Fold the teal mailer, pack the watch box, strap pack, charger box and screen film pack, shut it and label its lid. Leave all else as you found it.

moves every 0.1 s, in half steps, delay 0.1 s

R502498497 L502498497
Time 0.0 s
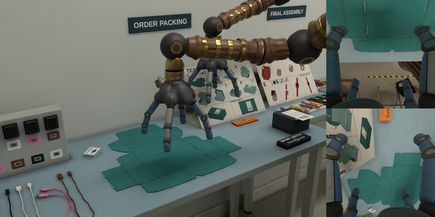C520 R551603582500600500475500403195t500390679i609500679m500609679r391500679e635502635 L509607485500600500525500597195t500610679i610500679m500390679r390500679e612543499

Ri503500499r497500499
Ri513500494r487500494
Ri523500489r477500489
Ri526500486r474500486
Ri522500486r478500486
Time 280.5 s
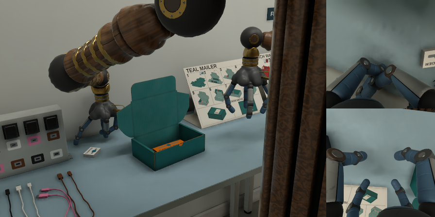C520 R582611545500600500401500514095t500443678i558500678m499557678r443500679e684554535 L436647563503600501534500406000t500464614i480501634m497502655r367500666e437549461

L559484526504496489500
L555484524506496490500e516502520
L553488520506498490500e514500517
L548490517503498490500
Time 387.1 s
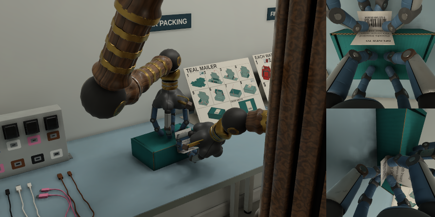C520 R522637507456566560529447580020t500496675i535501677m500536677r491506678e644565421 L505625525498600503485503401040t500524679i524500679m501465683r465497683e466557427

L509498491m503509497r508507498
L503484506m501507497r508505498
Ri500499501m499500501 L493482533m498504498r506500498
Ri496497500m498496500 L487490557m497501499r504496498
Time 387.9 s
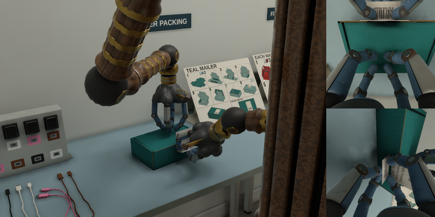C520 R522637508456566560529447580021t500496675i537499679m499536679r491506678e644565421 L503624538500600499485499401029t500524678i524500679m500476679r476500679e466551442

L500518500
Ri501501500 L500518496
L504514493
L508514490r499500500
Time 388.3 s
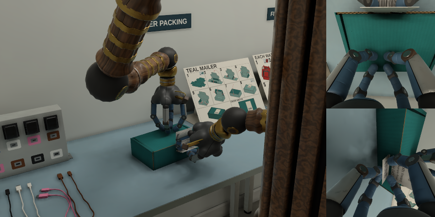C520 R522637508456566560529447580022t500496675i537499679m500537679r491506678e644565421 L502626539500600500485500401028t500524678i524500679m501476679r477500679e466551442

L515514481
L523512471
L529512461
L532512454
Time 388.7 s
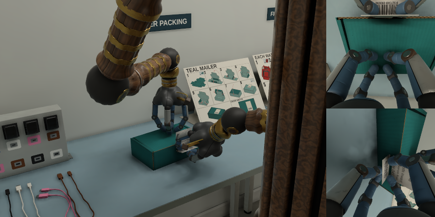C520 R522637508456566560529447580022t500496675i538500679m500537679r491506678e644565421 L505626536500600502485501401027t500524678i523500679m498477678r477499678e467554437

L538510448t500500501m503499501r499502501e511522467
L538510448e510520469
L526510466m504498501r498503501
L511508483t500502501
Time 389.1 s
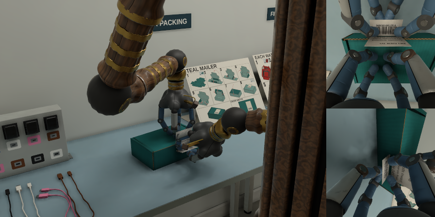C520 R522637508456566560529447580022t500496675i538500679m500537679r491506678e644565421 L511627528499600502485502401026t500522678i523500679m499477678r477499678e469557432

hold
Lt500503501m504498501r498503501
R502498497498500499500t500491502i485500500m500485500r498495498 L505504496t500506501i504500500m504495501r495503502
R512486486492500493500t500478503i490500500m500490499r481497501 L504488497t500513501i511500500m504488501r488503502
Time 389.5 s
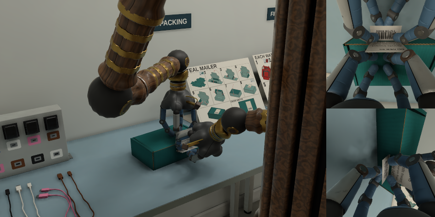C520 R522637508456567560529447580022t500496675i537500679m500537679r491506678e644565421 L512627526500600501485501401027t500523678i523500679m500477678r477500678e469558431

R524470477483500489500t500474503i498500499m500498499r475497501 L499470502t500519500i515500500m502480501r480502501
R537444484477500483500t500473502i510500499m500510499r473498502 L486452504t500517500i517500500m499481500r481499500
R547426498474500481500t500477501i516500500m500516500r477498501 L477446501i513500501m497488500
R551416510472500480500m500513500 L463444497t500504500r495498500
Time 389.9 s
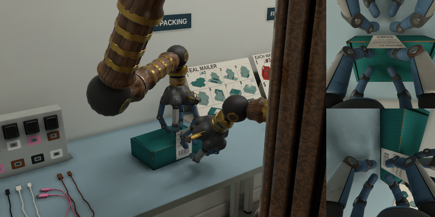C520 R526631505461576553525453585043t500470678i532500679m500532679r469502679e646564421 L511621527500600500485500401061t500541679i537500678m503460679r461502679e468557432

R554414518470500479500t500493500r492499500 L452446496
R555418528471502477500r497499500 L447446493e464480494
R556424536470502476500 L448448487i501500500
R559430546470500476500 L454452477
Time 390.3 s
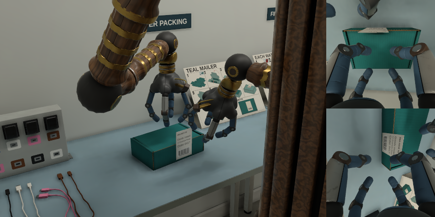C520 R538613508473590536519469593069t500455679i544500679m500544679r455500679e642567425 L501609526500600501485501401070t500545679i544500679m500455679r455500679e462554431

R557438550471500477500 L456454469e457480478
R537460532481500485500 L457454458e432462474
L454454447e418448466
R504498500 L453456433e407436457
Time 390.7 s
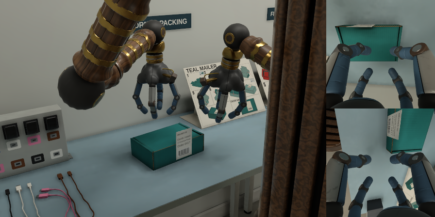C520 R549601516486598517515485598070t500455679i544500679m500545679r455500679e630572438 L490598519500600501485501401070t500545679i545500679m500455679r455500679e447546423

L451458423e399420451
L452462414e403412439
L455466416e431434430
L473478446e467470452
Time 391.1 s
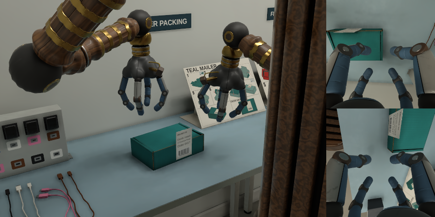C520 R549601516487598517515485598070t500455679i544500679m500545679r455500679e630572438 L480590504499600501485501401070t500545679i545500679m500455679r455500679e432533413

L493492480e492492486
Le500498504
hold
hold
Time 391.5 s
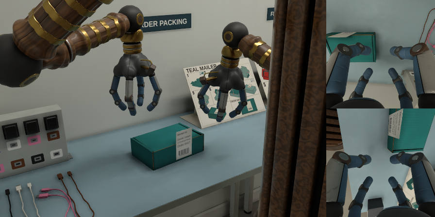C520 R549601516487598517515485598070t500455679i544500679m500545679r455500679e630572439 L477587497500600501485501401070t500545679i545500679m500455679r455500679e427529406

hold
R481504538490500501500t500505500i494500500m500495500r506500500 L519508503503500502500t500494500i493500500m500506500r507500500
R459512578482498504500t500511500i488500500m500489500r512500500 L536516509504500505500t500488500i488500500m500512500r512500500
R449514595479498504500t500512500i487500500m500488500r512500500 L543522513504500505500t500488500i487500500m500512500r513500500
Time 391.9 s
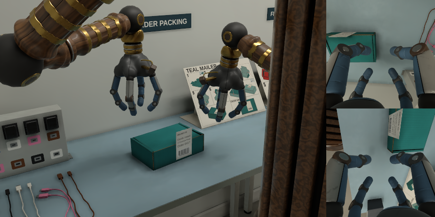C520 R548602519487598515515487598068t500456679i543500679m500544679r456500679e627573442 L478588497500600501485501401068t500544679i544500679m500456679r456500679e428530407

R450516589479498504500t500512500i487500500m500488500r513500500 L542522514504500505500t500487500i487500500m500513500r513500500
R450516573481498505500t500512500m500488500r512500499 L544520511505500503500t500488500i487500500m500513500r513500500
R449516559484498505500t500505500i493500499m500495500r506500499 L546518507505500503500t500495498i492500497m500507497r508500497
R449518547486500504500t500505500i495500499m500494500r505500500 L544518506505500503500t500485492i477500488m500522488r523500488
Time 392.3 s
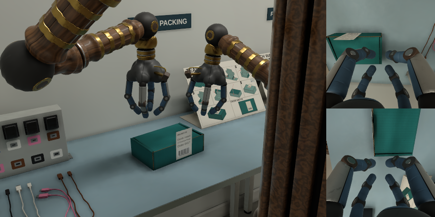C520 R534606539484599497514505599035t500473679i528500680m500528679r473500679e610573471 L488594501496600505485504401033t500525679i527500680m500473680r474500680e433535412

R448522540488500505500t500502499i494500498m500496498r504500499 L543518510507500504500t500499500i497500499m500502499r503500499
R448526535489500508500t500508496i488500494m500488494r512500494 L542520512507500504500t500491497i487500494m500513495r513500494
R448530533491500509500t500502499i498500499m500497499r503500499 L542520512505500503500t500485492i480500487m500520488r520500487e518512526
R446532527493500508500t500505498i493500497m500492497r508500497 L542520512505500503500t500503502i506500504m500494504r493500504
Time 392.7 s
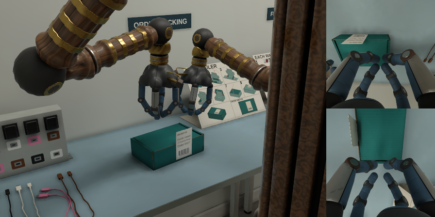C520 R522612547481597488513515598022t500479677i519500676m500520676r481500676e603570483 L496598504494599509485508401013t500517675i514500673m500485674r487500674e437538417

R450532520494500506500t500508497i489500495m500489495r511500495 L544520511505500503500t500503502i504500503m500496503r496500503
R466528508497500505500t500497502i505500503m500504503r495500503 L551522519505500503500t500509505i513499507m500489506r487499507
R485522498m500508504 L559524530504500505500m500494504
R494518494r489500505 L557526529504500505500m500495503
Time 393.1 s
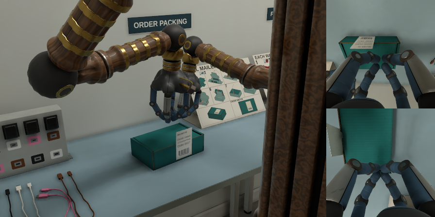C520 R513618551479596483512520597011t500484675i513500674m500514674r487500674e600568488 L505602507492599512485510402017t500519677i516500676m500482676r484500676e442541422

R496516495 L548528524
R496514495 L534530521504500500500i501500501
R497512496 L524530515
R499512497 L514532508
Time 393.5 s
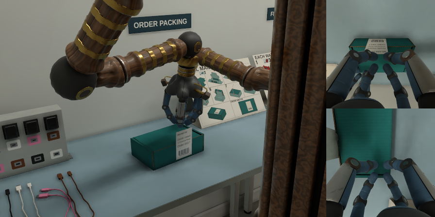C520 R512622550478596484512519597028t500476679i524500679m500524678r476500679e600569488 L515609513489599513485512402025t500523679i523500678m500478679r478500678e449545430

R501512498 L509532505e506502506
R501510498 L503532502
R503510499 L501530498
R503508499 L501528498
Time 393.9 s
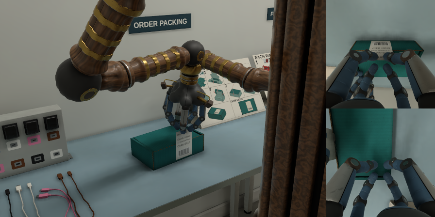C520 R511625550478596484512519597028t500476679i524500679m500524679r476500679e600569487 L517617515489598514485512402026t500523679i523500679m500478679r478500678e452547430

R502508497 L501526498
L501516498
Rm499502502
Rr499502501
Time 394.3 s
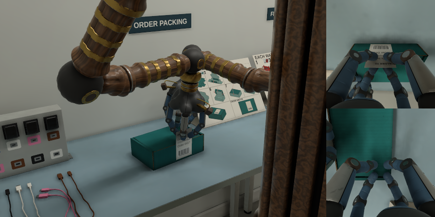C520 R512625551478596484512519597027t500476679i524500679m501523678r477499678e600569487 L517622515490598514485513402026t500523679i523500679m500478679r478500678e453548430

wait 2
R500510496m498504502r498503501
R500514496r498503502
Rm498505503
Rr497504502
R500514496m497506503
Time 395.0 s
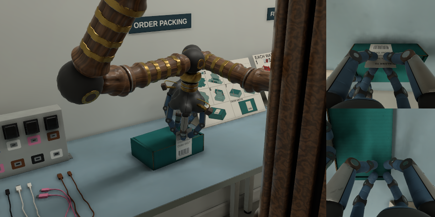C520 R512625551478596485513518598026t500476679i524500679m501521678r478498678e600569487 L517621515490598514485513402026t500523679i523500679m500478679r478500678e453548429

Rr496504502
Rm497507504 Lt500497500i497500500m500503500r502500501
Rr495505503 Lt500495500i495500500m500505500r504500501
Rm497508504 Li495500500r505500500
Rr495506503 Lt500495500i494500500m500505500r506500500
Rm496509505 Lt500495500i494500500m500505500r506500500
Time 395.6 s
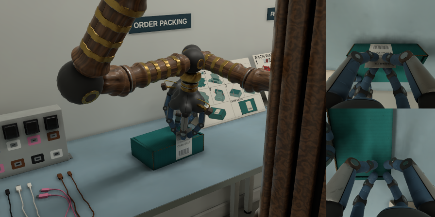C520 R512625551478596485513518598026t500476679i524500679m501521678r478498678e600569487 L517622515490598514485513402018t500519679i519500679m500481679r480500679e453548429

Rr494506503 Lt500495500i494500500m500505500r506500500
Rm496510505 Lt500495500i494500499m500506500r506500499
Rr494507503 Lt500495500i494500499m500506500r507500499
Rm496511505 Lt500499500i498500499m500506499r507500499
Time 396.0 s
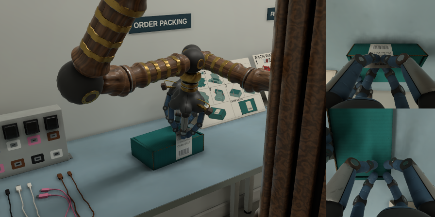C520 R512625551478596485513518598026t500476679i524500679m500522678r477499678e600569487 L517621515490598514485513402007t500513679i513500680m500486679r487500680e453548429

Rr494507503 Lt500497498i494500497m500505497r506500497
Rm496512505 Lt500492495i487500492m500512492r512500492
Rr494507503 Lt500488492i481500488m500518488r517500488
Rr493507503 Lt500489494i483500490m500516490r515500490
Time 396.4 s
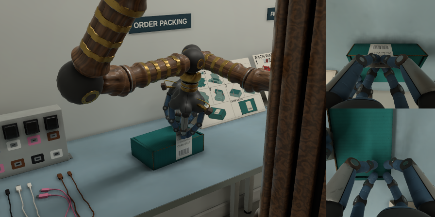C520 R512625551478596485513518598026t500476679i524500679m500522678r477499678e600569487 L517621515490598514485513402004t500512679i512500679m500488679r489500680e453548429

Rm496513505r493508503 Lt500492496i487500493m500512493r512500493
Lt500492496
Lt500492495
hold
Rm497513506
hold
L506500494504500505500
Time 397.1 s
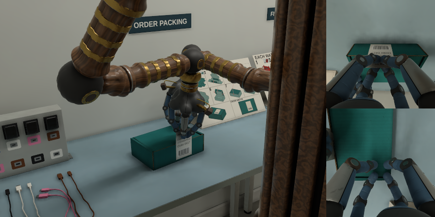C520 R511625551478596485512518598027t500476679i524500679m500523678r477500679e600569487 L517622515490598514485513402003t500511678i511500679m500489679r489500679e453548429

Rr492507504 L510502487510500508500
Rm497514506 L511506483513500510500
L514510483513500510500
L515516481513500510500t500491495i485500491m500513492r513500492
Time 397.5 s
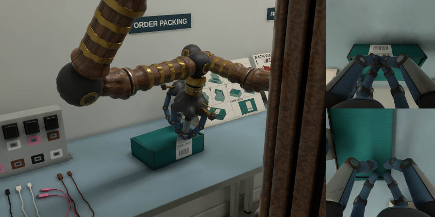C520 R511625551478596485512518598027t500476679i524500679m500523679r477500679e600569487 L519623512483596523484520403003t500511678i511500679m500489679r489500679e453549427

Rm497514506 L515520481513500510500t500492495i487500492m500512493r511500493
L516518479513500510500
L517516477513500510500m500511493
Rm497515506 L518516476512500511500t500492496i488500493
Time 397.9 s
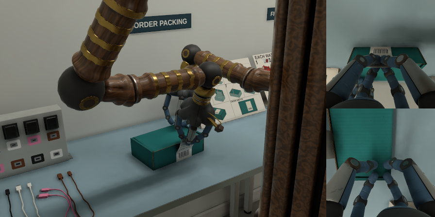C520 R511625551478596485512518598027t500476679i524500679m500523679r477500679e600569487 L521626509478592531482527405003t500511678i511500679m500489679r489500678e454550426

Rr491506503 L520516477512500511500
L521516475513500510500
L519518474511500509500
L519520474511500509500
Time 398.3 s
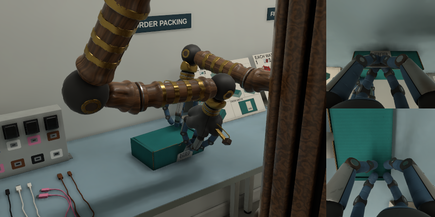C520 R511625551478596485512518598027t500476679i524500679m500523678r476500679e600569488 L525630504471587540480535408003t500511678i511500679m500489678r489500678e457552424

Rm497516506 L518520476511500509500
L520516477508500507500
L519508478505500503500
Rm498516507 L516498479500500500500
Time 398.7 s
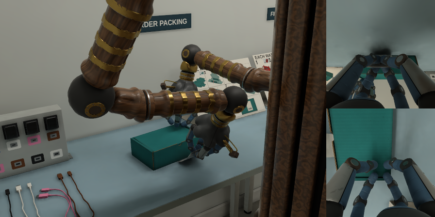C520 R511625551478596485512518598027t500476679i524500679m499523678r476501679e600569487 L529633499466582546478540411003t500511678i511500679m500489678r489500678e460555424

L512492482495500497500
Rr491505504 L509494489
Rm498517507
hold
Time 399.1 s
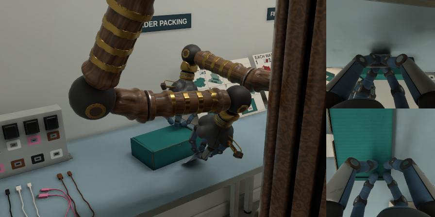C520 R511625551478596485512518598027t500476679i524500679m500523679r476501679e600569487 L531632496468584544478539410003t500511678i511500679m500489678r489500678e461555423

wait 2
Rm498518507
Rr491504504 L500500500
Rm499518507
hold
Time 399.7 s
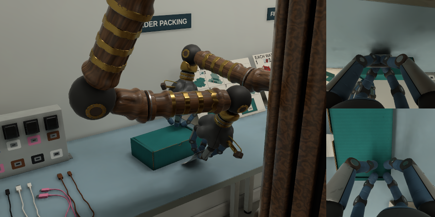C520 R511625551478596485512518598027t500476679i524500679m500523679r476501679e600569487 L531632496467584544478539410003t500511678i511500679m500489678r489500678e461555423

L502500501
Rm499519507
R504514497 L500498500
R504504497r491503504 L498480499495500497500
R504490497 L498458499490500492500
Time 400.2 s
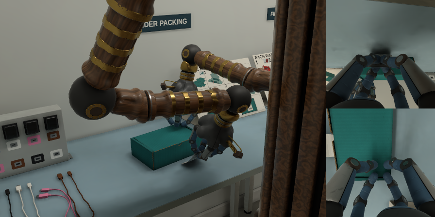C520 R511625550478596485512518598028t500476679i524500679m500524679r476502679e600569487 L531632496468584544479538410003t500511678i511500679m500489678r489500678e460555423

R506474501m499518506 L499440502485500490500
R511462504500500500500m499512503r500499500 L497430505482500488500t500491494i487500492r512500493
R533448514505500498500m500495498r506497497 L491420511476500482500t500490494i485500491m501514492r514500492
R557440525512500500500m501486495r507497497 L489414517470500479500t500489493i483500490m501515491r516500491e490490506
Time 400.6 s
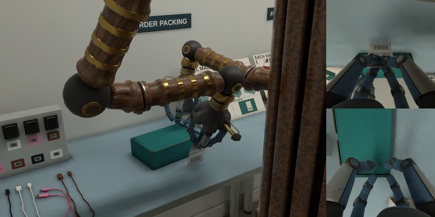C520 R512620551478596485513519597045t500476679i524500679m499541685r468503682e600569488 L530621496474590535481531407003t500511678i511500679m500489678r489500678e457554422

R571454521514500499500m501485495r506498498 L484424521467500477500t500488493i482500489m501516490r516500490e499496513
R578474509517502498500m501490496r503499499 L480440528467500477500e503496520
R583490496520502497500 L472452537465500476500e487476543
R585496488521502500500 L466460545465500476500e465448567
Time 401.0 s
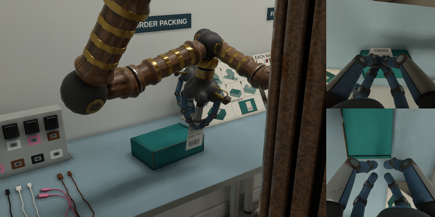C520 R526610556478598495513508599030t500476679i524500679m500526680r475500679e605571482 L527605500491599513484511402002t500511678i511500678m500489678r490500678e456552424

R590502482522502501500 L461468554466498474500e453430577
R588502478522502501500m500499500 L459474557468498475500e456426576
R557500484515500502500 L461484554470500476500e469434568
R520500493 L463494550473500478500t500490495i485500491m500513493r513500493e479440562
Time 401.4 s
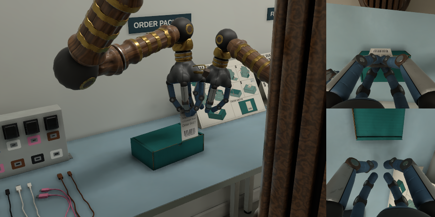C520 R545610553477597511515492599029t500476679i524500679m500525679r476500679e616574462 L519598510509599487485488402002t500511678i511500678m500489678r490500678e447539440

L463502550476498482500t500492495i486500492m500511494r511500494e495454554
L463508550477498483500e511472550
L468514546477500483500i487500493e521482548
R502498497 L469520544481500485500e528484552
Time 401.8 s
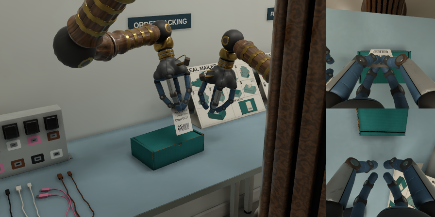C520 R547610553477596514514490598028t500476679i524500679m500524679r476500679e618574459 L512597521523592468482472406003t500511678i511500679m500489679r489499679e446529452

L467526543483500486500m501511494
L469530540486500488500i486500492m501512493r512500493
L482520524492500493500t500490494i485500490m501514492r514500491
Lt500489494i483500490m501516491r516500491
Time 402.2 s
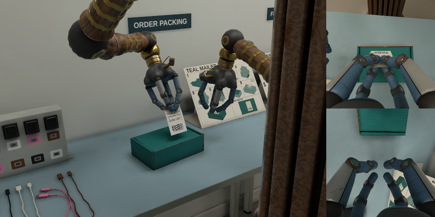C520 R548610553477596514514490598028t500476679i524500679m500524679r476500679e618574459 L505602530534583455478460411003t500511678i511500679m500489679r489499679e453526463

Lt500490494i485500490m501514492r514500492
Lt500492496i487499493m501511494r511500494
hold
hold
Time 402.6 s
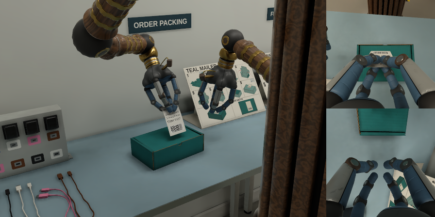C520 R548610552477596513514490598028t500476679i524500679m500524679r476500679e618574459 L504603531534582454477460411002t500511678i511500679m500489679r490500678e454526464

R500500500
R498502499
R499500497
hold
